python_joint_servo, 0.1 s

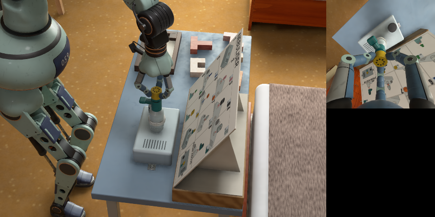R joints 29 31 95 5 49 -60, 453 -254 214, -1 1 -100, 88 47 0, 25, tips 0 -21 144, 17 11 143, -18 10 144. Torso joints 288. Base. Camera 690 -1358 1237, -14 71 -69, 98 18 -1
arm.servo_j([0.503, 0.545, 1.650, 0.083, 0.848, -1.042])
arm.gripper.move(0.025)
arm.move_thumb(0.000, -0.021, 0.144)
arm.move_index(0.017, 0.011, 0.143)
arm.move_middle(-0.018, 0.010, 0.144)
torso.move(0.288)
base.move(0.000, 0.000, 0.000)

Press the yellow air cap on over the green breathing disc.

arm.servo_j([0.502, 0.555, 1.653, 0.086, 0.835, -0.893])
arm.gripper.move(0.010)
arm.move_thumb(0.000, 0.007, 0.127)
arm.move_index(-0.016, -0.009, 0.118)
arm.move_middle(0.016, -0.010, 0.117)
